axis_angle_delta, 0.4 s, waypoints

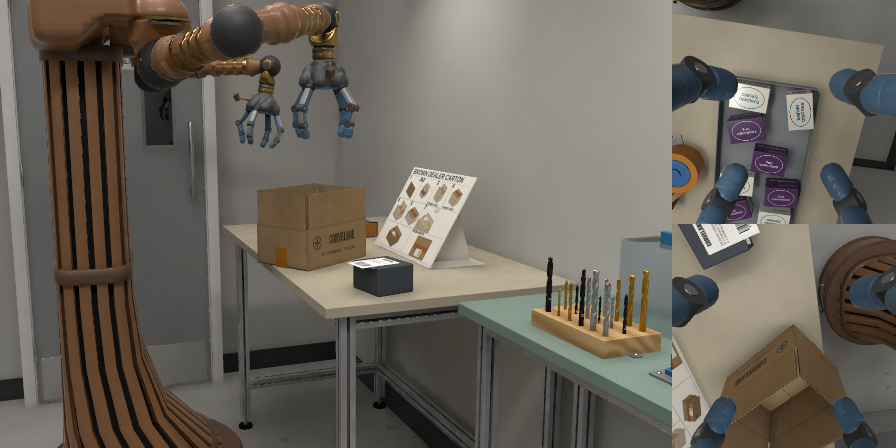R 479 -359 409, 0 0 -100, -61 80 0, 132, tips 0 -76 179, 75 0 179, 0 76 179, -75 0 179. L 465 516 347, -20 -4 -98, -82 56 14, 98, tips 0 58 179, 59 0 179, 0 -59 179, -59 0 179. Base. Camera -27 -2158 467, 28 95 -16, 96 -29 0

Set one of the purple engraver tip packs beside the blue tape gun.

right position: 0.0 -0.1 0.0; rotation: 0.94 0.33 0.09 0.1; gripper: 13.2; thumb: 0.0 0.0 0.0; index: 0.0 0.0 0.0; middle: 0.0 0.0 0.0; ring: -0.1 0.0 0.0
left position: 0.0 -0.1 0.1; rotation: 0.86 -0.50 0.02 0.2; gripper: 9.7; thumb: 0.0 0.0 0.0; index: 0.0 0.0 0.0; middle: 0.0 0.0 0.0; ring: 0.0 0.0 0.0
base: 1.3 6.1 -7.6
